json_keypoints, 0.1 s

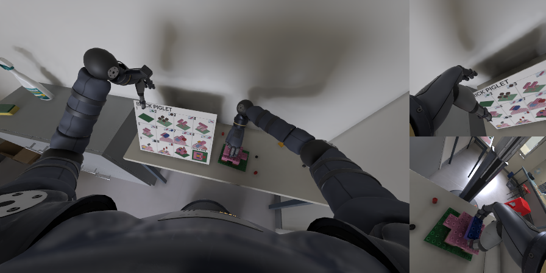R 447 -122 864, -1 -1 -100, -97 26 1, 58, tips 15 10 124, 24 83 125, 7 84 125, -10 42 56, -22 42 51. L 535 282 1110, 0 0 -100, -100 0 0, 96, tips 15 12 123, 21 -106 124, 4 -106 125, -13 -107 122, -28 -104 102. Base. Camera 118 6 1508, 52 5 -85, 9 -100 0
{"right": {"points": [448.1, -121.1, 984.2, 484.6, -132.2, 863.8, 408.8, -111.7, 864.5], "thumb": [14.9, 9.9, 124.4], "index": [23.7, 83.1, 125.4], "middle": [6.6, 83.5, 125.1], "ring": [-9.9, 42.1, 56.1], "little": [-21.6, 41.6, 51.1]}, "left": {"points": [535.2, 282.1, 1230.4, 477.2, 282.0, 1110.4, 593.2, 282.1, 1110.4], "thumb": [15.1, 12.0, 123.1], "index": [21.1, -105.7, 124.2], "middle": [4.0, -106.2, 125.3], "ring": [-12.5, -106.9, 121.5], "little": [-28.1, -104.4, 102.2]}, "base": [0.0, 0.0, 0.000]}

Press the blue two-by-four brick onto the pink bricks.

{"right": {"points": [449.1, -118.9, 974.0, 478.3, -128.1, 853.7, 417.0, -111.5, 854.3], "thumb": [16.0, 27.6, 122.6], "index": [22.8, 72.7, 124.5], "middle": [6.4, 76.2, 124.2], "ring": [-10.4, 41.6, 56.6], "little": [-21.2, 41.6, 51.1]}, "left": {"points": [535.4, 282.1, 1230.4, 477.4, 282.0, 1110.4, 593.4, 282.0, 1110.4]}}
